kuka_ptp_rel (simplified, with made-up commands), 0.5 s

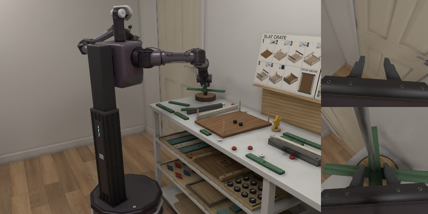R joints 89 44 -107 80 -28 -3 -84, 708 -174 115, 61 35 -71, 50 -87 0, 42. L joints 130 86 -104 107 -57 -23 -66, 602 462 422, 89 19 -42, 21 -98 0, 44. Torso joints 730. Base. Camera -1108 -1533 668, 66 68 -30, 71 -71 -4

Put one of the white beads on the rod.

R: PTP_REL {A1 1.26, A2 2.79, A3 0.26, A4 3.56, A5 -1.13, A6 -0.63, A7 0.18}
R: GRIP(44.3)
L: PTP_REL {A1 0.04, A2 0.07, A3 0.05, A4 0.10, A5 -0.08, A6 -0.02, A7 0.03}
